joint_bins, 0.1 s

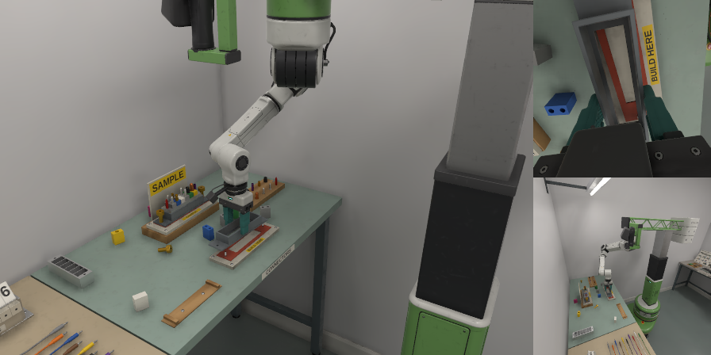R joints 66 76 -138 119 -131 59 -13, 552 -43 876, 1 1 -100, -100 9 -1, 51. Torso joints 604. Base. Camera -170 939 1614, 48 -77 -43, -85 -53 -1

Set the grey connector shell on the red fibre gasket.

128 129 125 126 128 125 124 121 128 128 128 128
